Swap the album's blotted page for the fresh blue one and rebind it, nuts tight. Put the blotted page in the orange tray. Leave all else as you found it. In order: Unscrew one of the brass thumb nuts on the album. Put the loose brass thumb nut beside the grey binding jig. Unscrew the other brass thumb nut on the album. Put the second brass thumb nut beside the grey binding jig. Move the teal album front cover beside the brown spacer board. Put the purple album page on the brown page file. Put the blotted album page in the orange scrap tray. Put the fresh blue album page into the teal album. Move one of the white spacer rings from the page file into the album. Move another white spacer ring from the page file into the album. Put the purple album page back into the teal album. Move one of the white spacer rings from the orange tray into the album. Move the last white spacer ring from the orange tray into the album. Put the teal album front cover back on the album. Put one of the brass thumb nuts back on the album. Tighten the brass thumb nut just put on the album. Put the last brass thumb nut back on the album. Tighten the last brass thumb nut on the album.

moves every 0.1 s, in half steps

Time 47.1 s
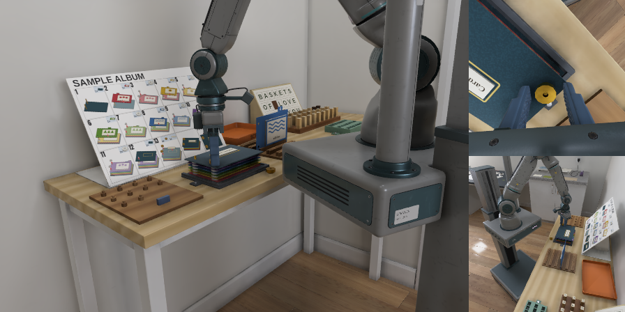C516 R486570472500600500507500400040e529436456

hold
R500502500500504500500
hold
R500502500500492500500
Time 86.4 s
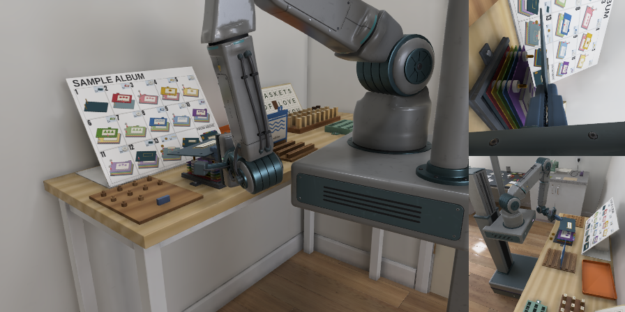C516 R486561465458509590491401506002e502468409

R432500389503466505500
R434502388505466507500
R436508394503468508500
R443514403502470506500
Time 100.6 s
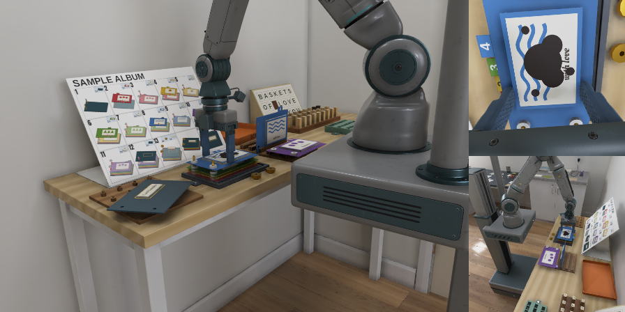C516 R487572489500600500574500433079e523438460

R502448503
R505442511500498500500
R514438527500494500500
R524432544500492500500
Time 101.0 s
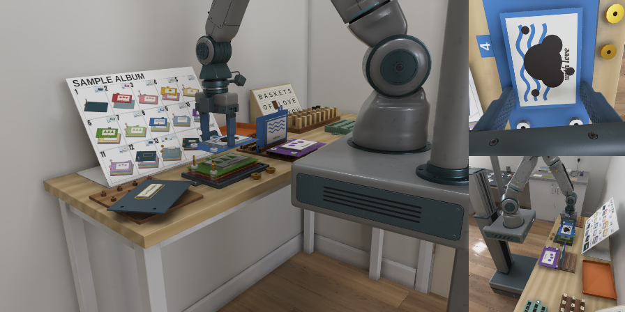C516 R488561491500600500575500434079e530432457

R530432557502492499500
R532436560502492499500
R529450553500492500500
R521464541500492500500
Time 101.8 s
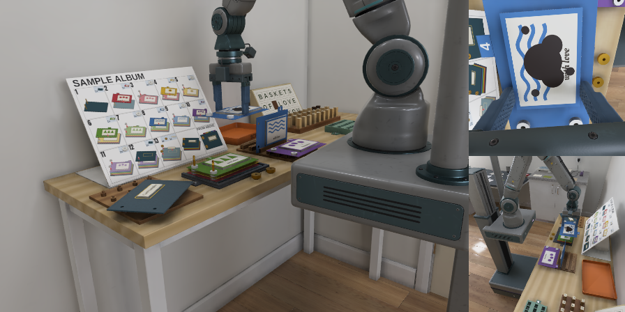C516 R498546508500600500580500441079e542427461

R539496577
R550496599
R556496612
R559496613
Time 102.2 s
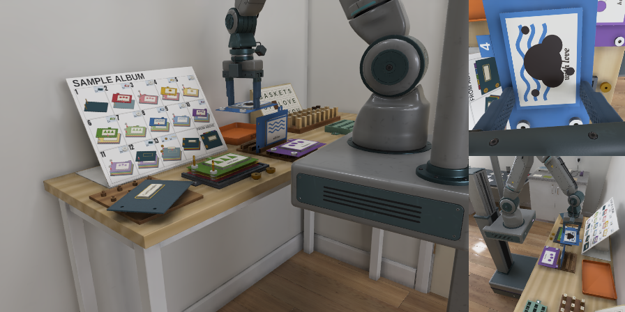C516 R507545527500600500580500440079e542429469

R554494602
R544496584
R531496562
R520498540
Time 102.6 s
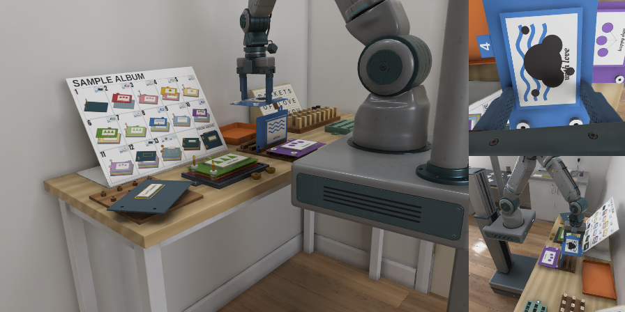C516 R516544544500600500580500440079e543432479

R510498522
hold
hold
hold
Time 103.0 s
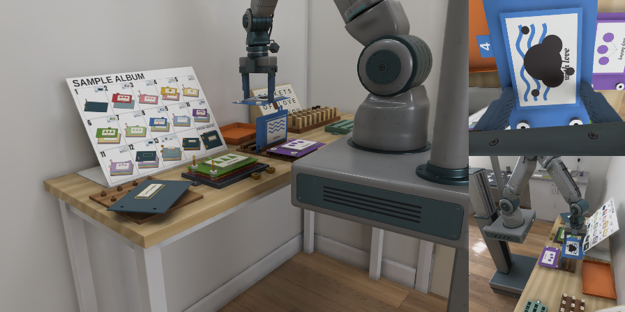C516 R518544547500600500580500440079e543433480

hold
R498504501
R497508507
R490506521500502500500
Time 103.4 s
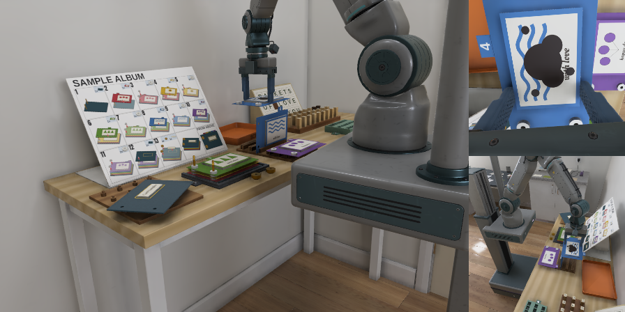C516 R517545548500600500580500440079e542433481

R486502536
R480504548
R477512555
R471530564
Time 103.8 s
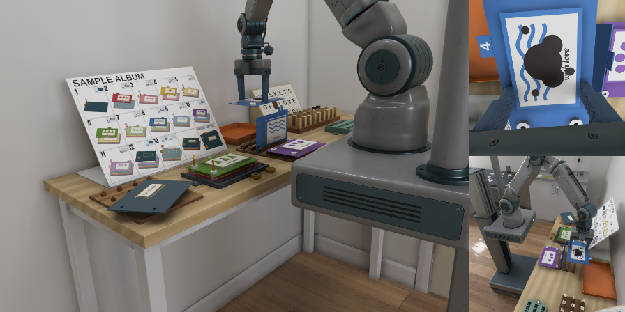C516 R513547558500600500580500440079e539438487

R468548573
R463568584
R459580592
R462586592
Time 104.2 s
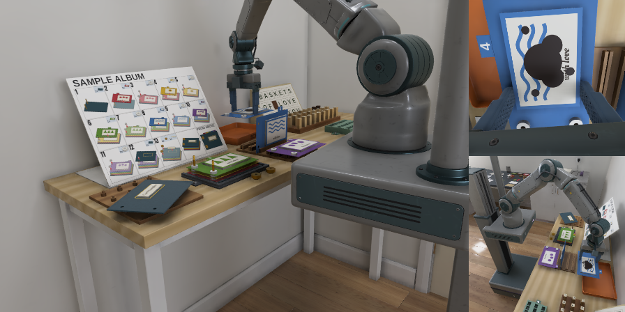C516 R506561575500600500580499440079e531454501

R465584586
R472576568
R478566549
R488552528
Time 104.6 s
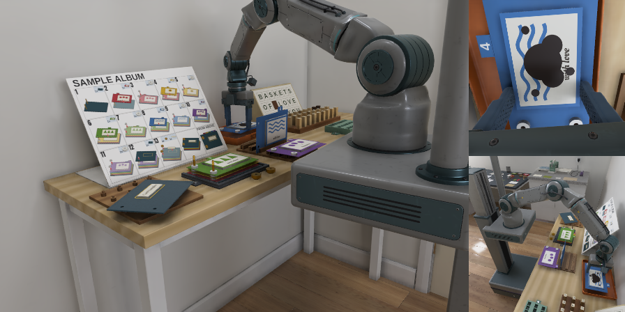C516 R500576587500600500580500440079e528474513

R495542513
R498530504
R498520501
R500510500
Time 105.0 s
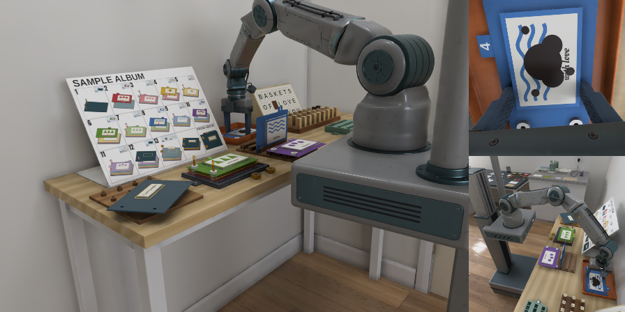C516 R500582588500600500580500440079e527480516

hold
hold
hold
R500500500500500500513
hold
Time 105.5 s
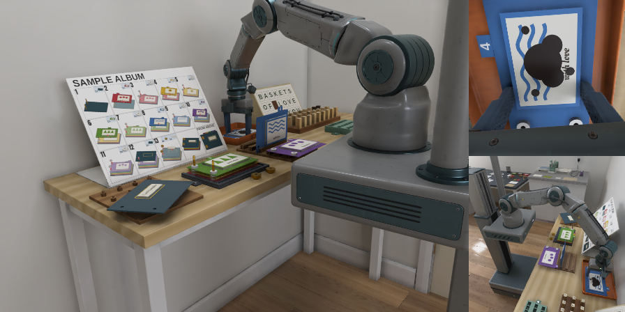C516 R500582588500600500580500440092e527480516

hold
hold
R500498500
R500486500
R501470497
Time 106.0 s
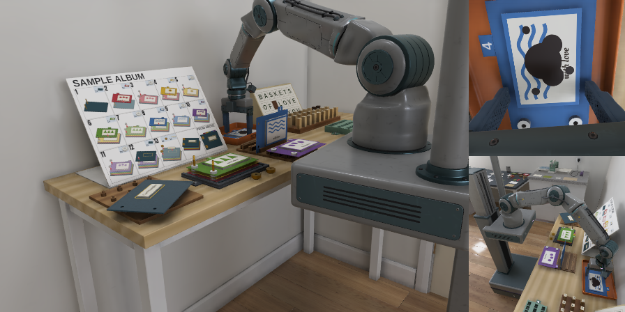C516 R500580588500600500580500440092e527480516

R505448489
R514434478500502500500
R528422456500504500500
R542418434501506502500
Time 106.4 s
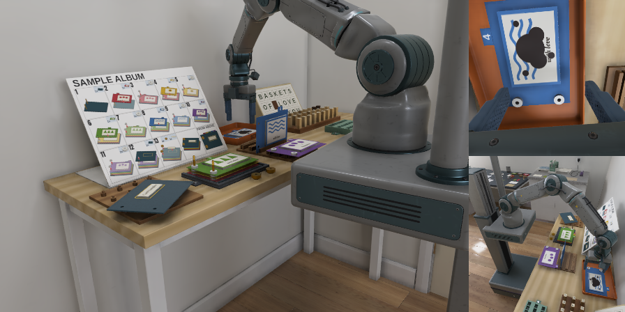C516 R504567582500600501579501438092e529468510

R552414417501506502500
R558414411501506502500
R556422410501506502500
R556432410
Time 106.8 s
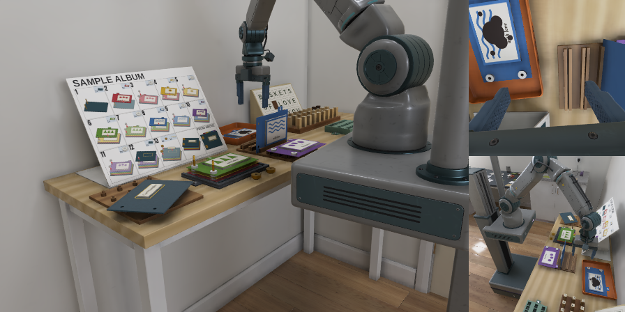C516 R515550564498600503576504435092e537445495

R554456413498504501500
R548478422
R538496442
R525500463
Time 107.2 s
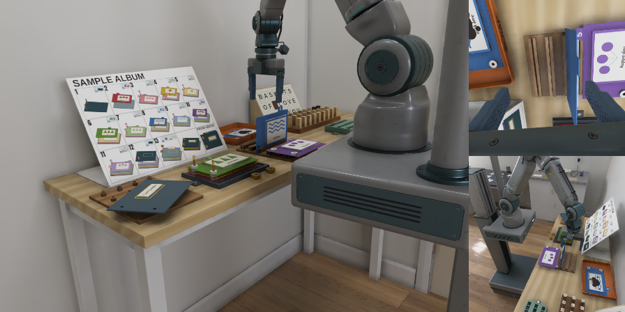C516 R524546550497600502575504434092e545433483

R512502482
hold
hold
hold
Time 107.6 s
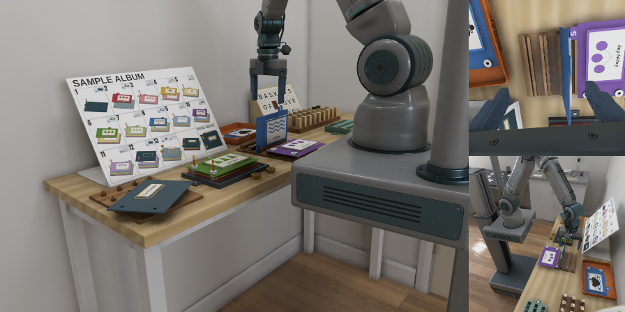C516 R525546549497600502575503434092e546432481

R510504493500500500460
R520508484500500500460
R530516477501500502460
R528524478501500502476
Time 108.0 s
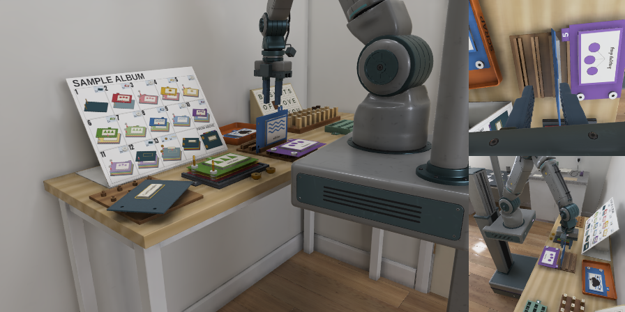C516 R529548546497600502575504434028e547431480

R520534484
R508538494
R502536499
R500530500
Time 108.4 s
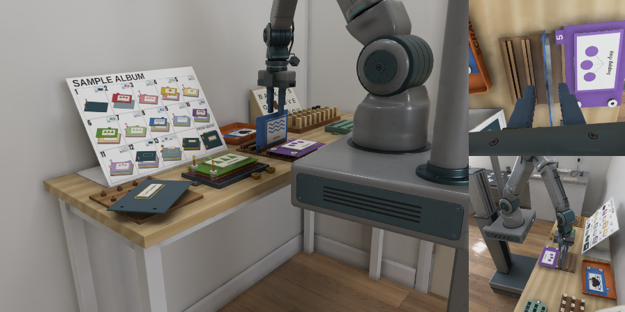C516 R531555544497600502575504434028e547432483

R500518500
hold
hold
R500498500500500500472
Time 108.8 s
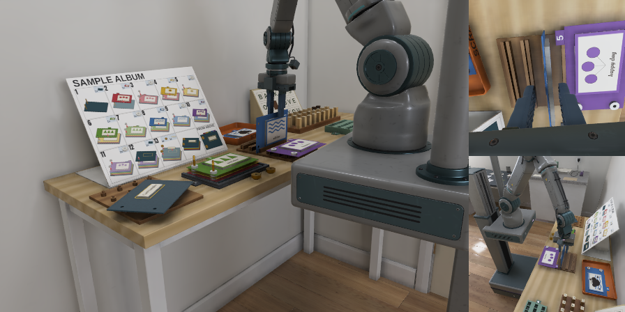C516 R531557544497600502575504434028e546433484

hold
hold
hold
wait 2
R500488500
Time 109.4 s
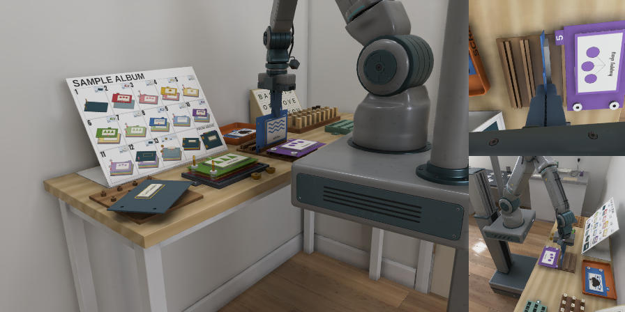C516 R531557544497600502575504434000e546433484

R500476500
R499464498499504498500
R498460494497508495500
R494466485489522491500
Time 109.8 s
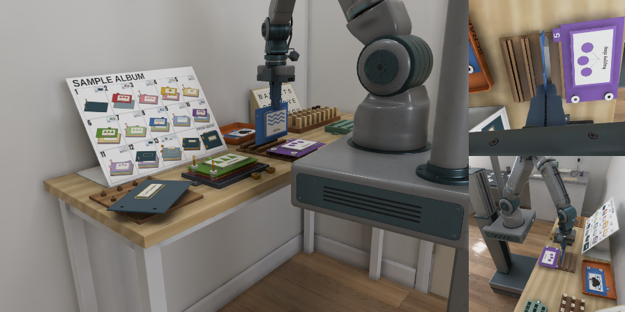C516 R530550543499600501572501431000e547431481

R491478472478536486500
R485492464469548480500
R481498459465554478500
R478500454464556479500
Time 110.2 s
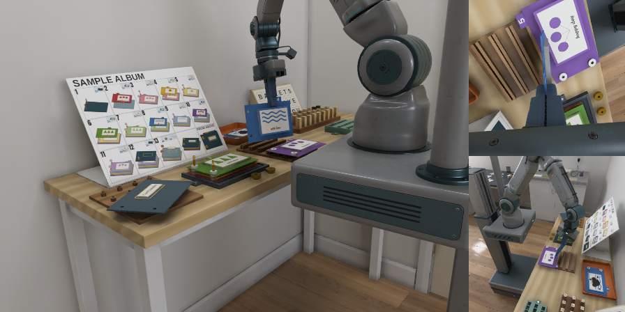C516 R527548536508597478544477413000e540435481

R477504453463556482500
R473510451460554489500
R470516450458556495500
R467520450457556501500
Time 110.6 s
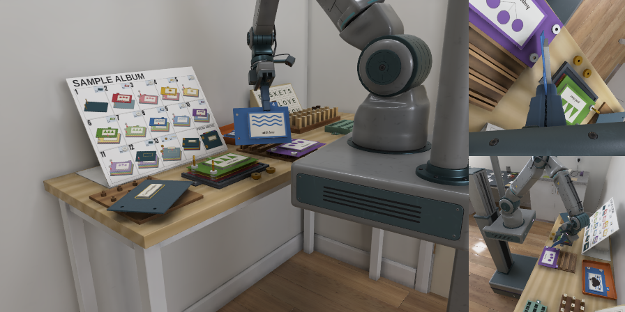C516 R521550526500586450507450414000e534442488

R464520452455556502500e503534549
R463520450455554502500
R463522450455552505500
R462532441451540510500
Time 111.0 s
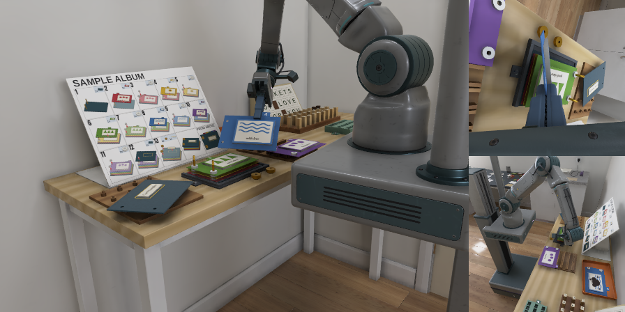C516 R514555516476567430480426436000e534449497

R464540437447528515500
R468544444454516518500
R478540457466512514500
R487532475480506509500
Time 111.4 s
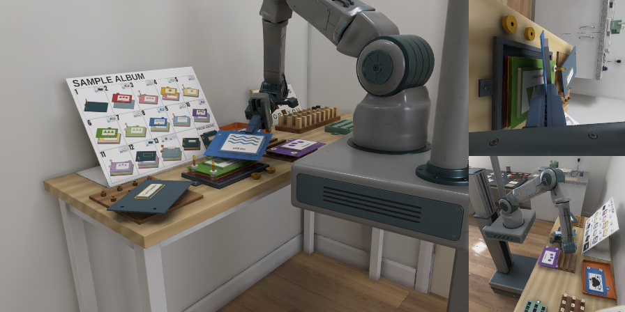C516 R508563505461541418482409463000e533461508

R495524489
R499514498
hold
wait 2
R501500502500500500528
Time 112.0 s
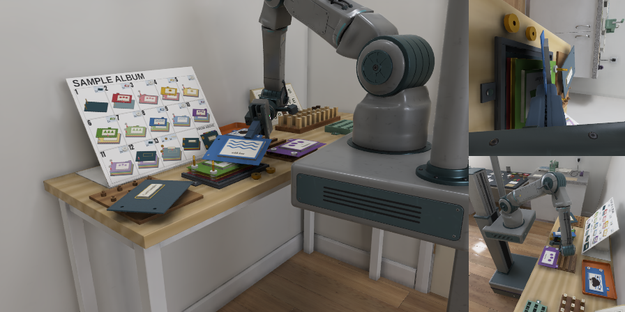C516 R508566505461539417483408465000e532465511

hold
hold
hold
hold
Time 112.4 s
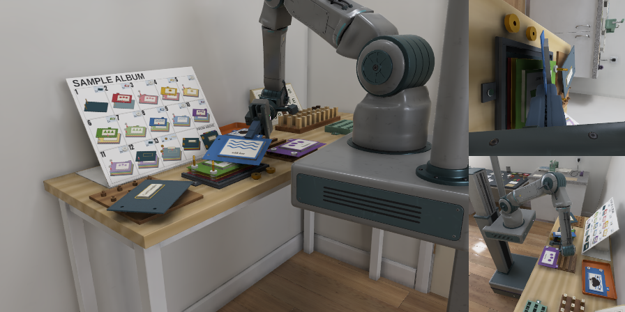C516 R508566505460539417483408465015e532465511

hold
hold
hold
R500500500500500500529
hold
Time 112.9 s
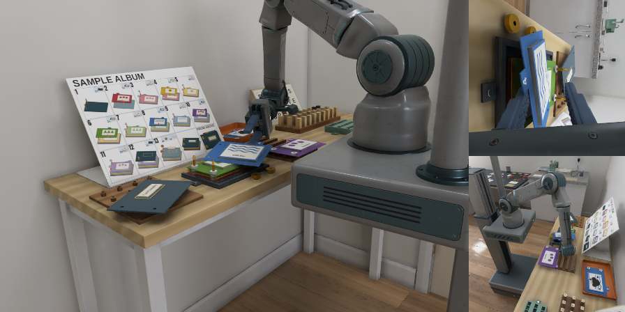C516 R508566505460539417483408465057e532465511

hold
hold
R500500500500500500533
hold
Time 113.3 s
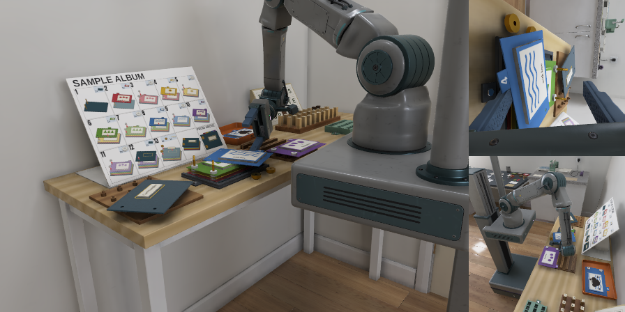C516 R508566505460539417483408465090e532465511

hold
hold
hold
R505494507502500499500
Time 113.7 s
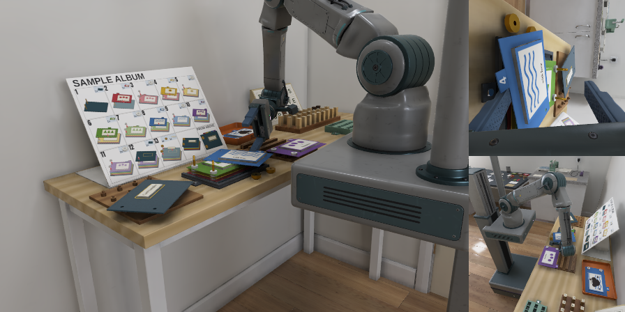C516 R508566505461539417483408465090e532465511

R509490516508500497500
R508486519526500489500
R504486512544500479500
R489488498560500471500
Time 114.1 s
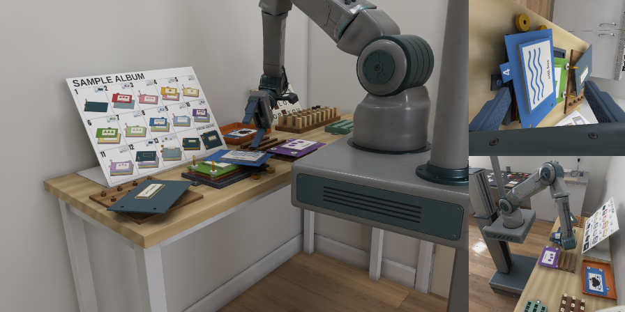C516 R509563508465559427474420446090e532457504

R475496486568500468500
R462502477572500467500
R460508474572500467500
R458522475571500465500
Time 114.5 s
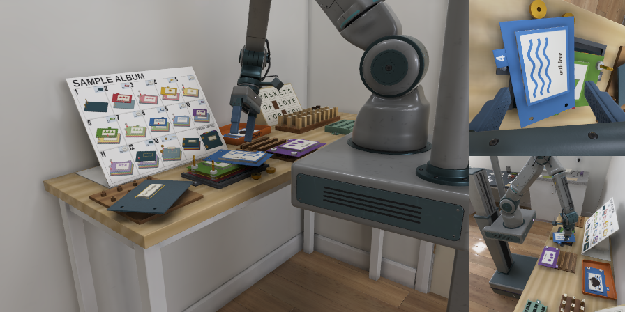C516 R502564504484593466460462417090e529440478

R460532477568500468500
R467532481553500475500
R479522488537500484500
R491512497520500491500
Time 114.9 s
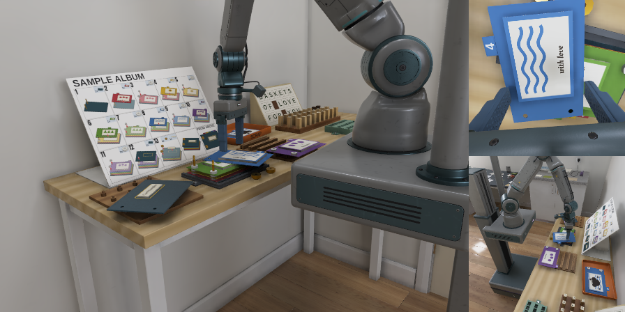C516 R496569501500600498457498410090e521439456

hold
R500502500
hold
hold
R500500500
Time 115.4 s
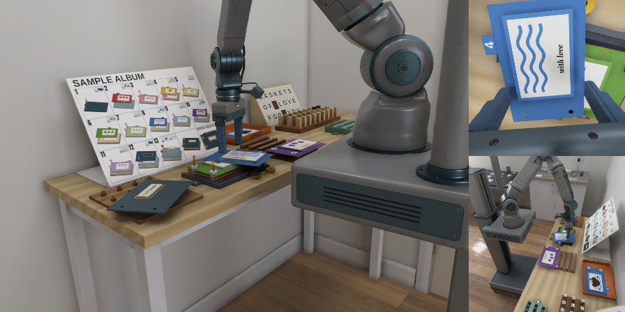C516 R496569501500600500457500410090e519439454

R501502502
R501512504
R501524504
R501530504
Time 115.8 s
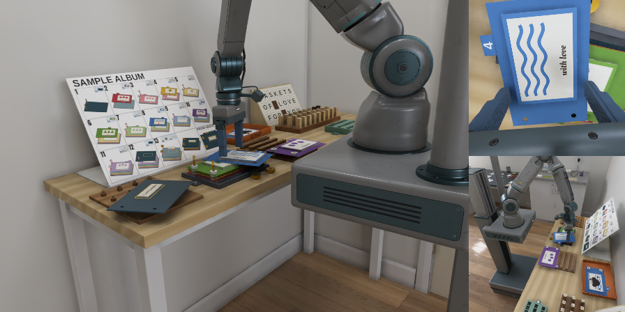C516 R496572501501600500457500410090e518441455

R501526502
R500516500501500502500
R500506500501500502460
R500500500500500500460
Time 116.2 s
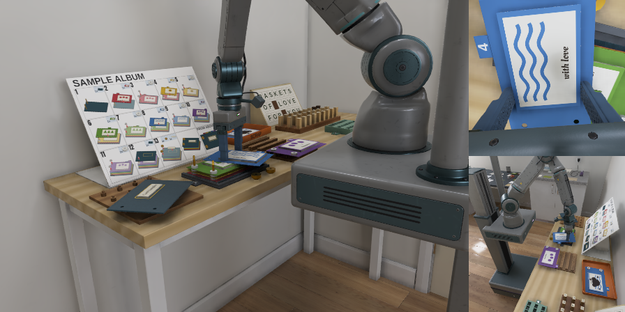C516 R496575502500600500457500410079e516443457

R500500500500500500460
R500500500500500500490
R500498500498500501490
R500488500498500501490
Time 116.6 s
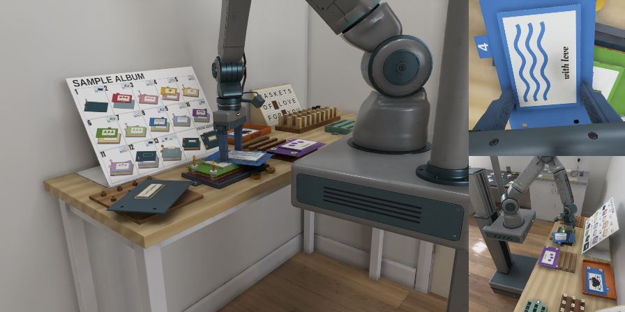C516 R496575502500600500457500410079e516443457

R499476498500498500500
R498464494502486499500
R494460487500470500500
R489462481500448500500
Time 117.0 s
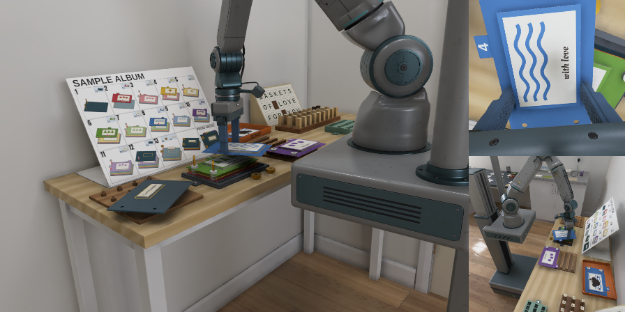C516 R495568500500600500470500405079e520439454

R486470476500430500500
R481484472500420500500
R479494470500416500500
R479500470500414500500
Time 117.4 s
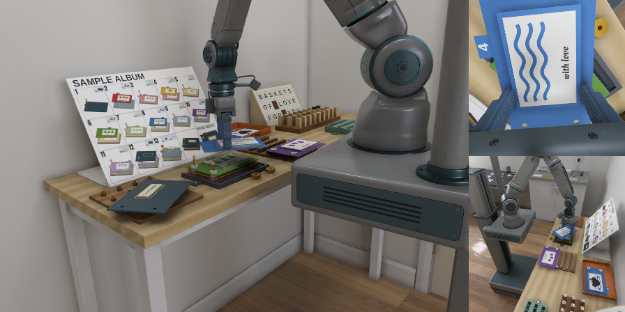C516 R492565494500600500526500403079e525435454

R479500470500414500500
R482502474500424500500
R484506477500438500500
R490510485498460501500
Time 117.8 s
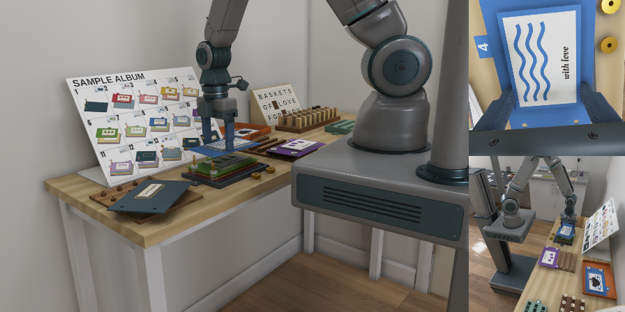C516 R488566489500600500569500428079e526435455

R496512491498480501500
R501508497
R500504500500498500500
hold
